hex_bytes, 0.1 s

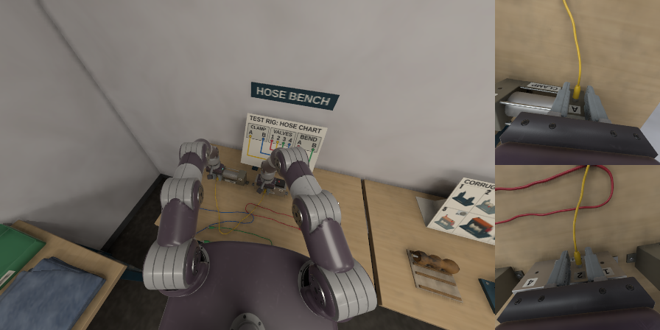R 100 843 477, -1 100 -2, -95 0 30, 29. L -184 842 568, 0 100 -1, -95 0 30, 29. Base. Camera 899, 0 78 62, 100 0 0

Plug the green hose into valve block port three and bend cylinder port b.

88B8017837F47D8801AFA88F80078B800800800AFA800800800
